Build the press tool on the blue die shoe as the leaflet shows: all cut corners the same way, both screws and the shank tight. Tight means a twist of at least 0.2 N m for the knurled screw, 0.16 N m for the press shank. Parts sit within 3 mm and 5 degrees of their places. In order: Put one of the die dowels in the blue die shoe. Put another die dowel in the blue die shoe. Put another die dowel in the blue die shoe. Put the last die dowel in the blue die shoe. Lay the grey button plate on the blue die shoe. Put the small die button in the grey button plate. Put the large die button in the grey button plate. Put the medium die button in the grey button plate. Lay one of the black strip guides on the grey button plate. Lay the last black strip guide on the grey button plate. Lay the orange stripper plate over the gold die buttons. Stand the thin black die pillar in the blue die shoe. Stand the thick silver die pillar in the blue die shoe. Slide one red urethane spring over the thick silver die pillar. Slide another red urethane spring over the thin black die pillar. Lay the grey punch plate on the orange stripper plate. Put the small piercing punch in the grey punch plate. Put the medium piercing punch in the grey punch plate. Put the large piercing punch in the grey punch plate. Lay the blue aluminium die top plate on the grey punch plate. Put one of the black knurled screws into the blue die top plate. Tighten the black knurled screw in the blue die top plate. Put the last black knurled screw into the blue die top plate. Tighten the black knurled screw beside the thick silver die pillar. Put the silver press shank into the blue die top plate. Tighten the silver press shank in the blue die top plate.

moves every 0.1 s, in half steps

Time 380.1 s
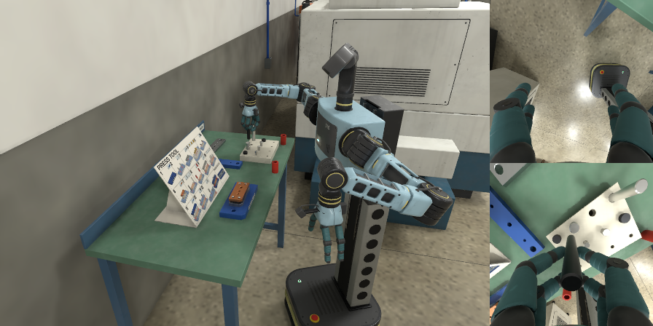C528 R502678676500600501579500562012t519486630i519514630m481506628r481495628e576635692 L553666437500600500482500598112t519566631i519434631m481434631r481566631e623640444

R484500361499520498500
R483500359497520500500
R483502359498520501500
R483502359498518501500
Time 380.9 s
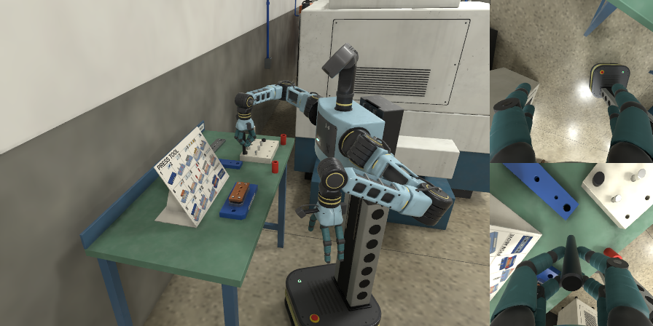C528 R496679630501600501590499543012t519486630i519514630m481506628r481495628e547628685 L553666437500600500482500598112t519566631i519434631m481434631r481566631e623640444

R483502359498520501500e395472429
R484500361498520501500e399474416
R484500361498518501500
R484500361498518501500
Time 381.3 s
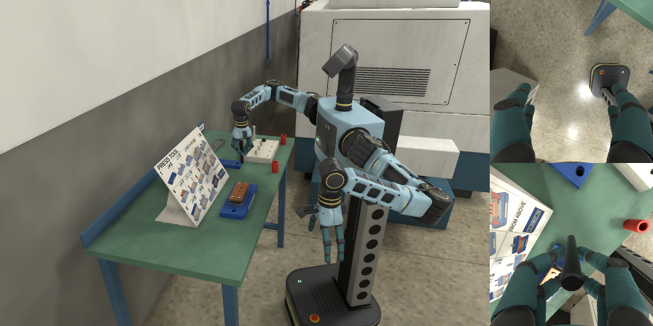C528 R492679607501600501594499533012t519486630i519514630m481506628r481495628e530624673 L553666437500600500482500598112t519566631i519434631m481434631r481566631e623641444

R484502361498518501500
R484502361498520501500
R484500361498520501500
R484502361498520501500
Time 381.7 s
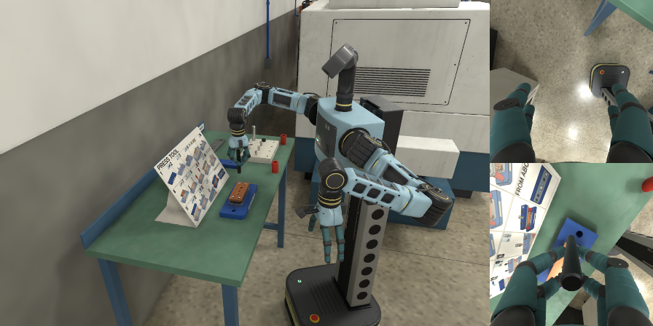C528 R489680587501600501597498524012t519486630i519514630m481506628r481495628e517622654 L553666437500600500482500598112t519566631i519434631m481434631r481566631e623641444

R484504361498518501500
R484504361498518501500e468496369
R484506361497518502500
R484510364497520502500
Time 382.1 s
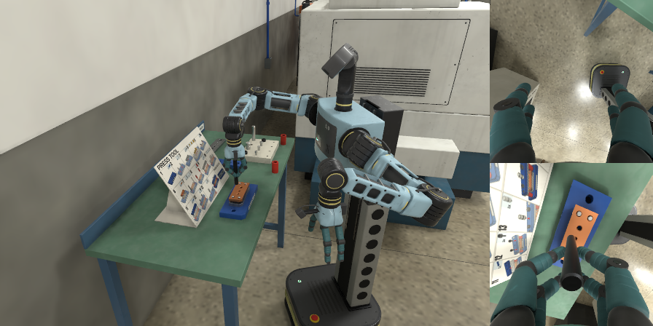C528 R485681561502600501599498512012t519486630i519514630m481506628r481495628e510622632 L553666437500600500482500598112t519566631i519434631m481434631r481566631e623641444

R487530374497518502500
R488552388498516501500
R492570420500512503500
R495574451
